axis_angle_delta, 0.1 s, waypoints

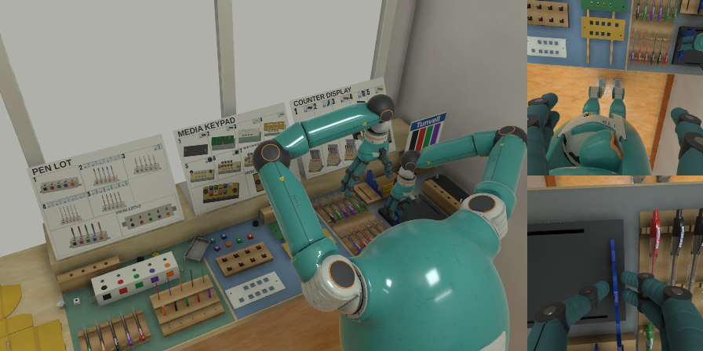R 418 -331 49, 0 5 -100, 2 100 5, 13, tips 0 -15 145, 12 14 146, -12 14 146. L 299 -57 392, 0 0 -100, 0 -100 0, 126, tips 0 75 145, 12 -74 147, -12 -74 147. Base. Camera -497 682 1259, 69 -36 -63, -46 -89 0

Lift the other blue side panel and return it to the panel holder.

right position: 0.8 0.0 3.8; gripper: 1.3; thumb: 0.0 0.0 0.0; index: 0.0 0.0 0.0; middle: 0.0 0.0 0.0
left position: -0.1 0.0 0.0
base: -0.1 0.1 0.0
